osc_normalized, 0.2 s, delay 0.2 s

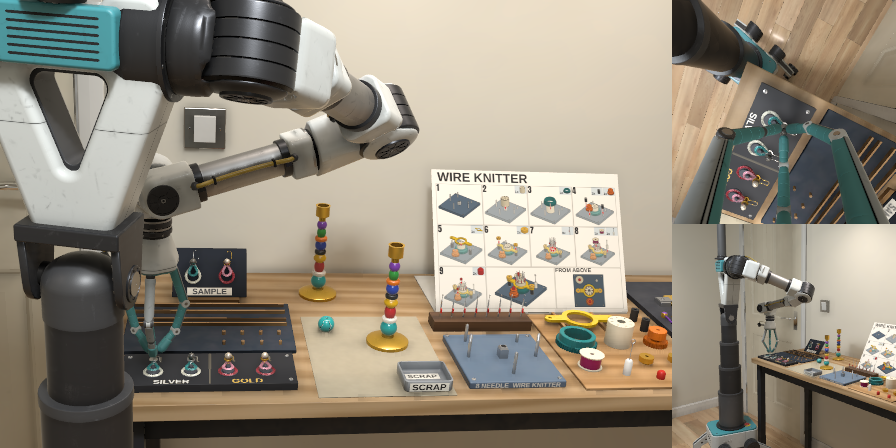R 279 0 47, 0 0 -100, 98 19 0, 9, tips 0 -11 199, 9 5 200, -10 5 199. Base. Camera -911 -409 720, 94 9 -33, 12 -99 7

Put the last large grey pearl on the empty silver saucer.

[0.000, -0.002, -0.028, 0.000, 0.000, 0.000, 1.00, 0.000, 0.000, 0.000, -0.012, -0.005, -0.003, 0.011, -0.009, -0.004, 0.000, 0.000, 0.000]
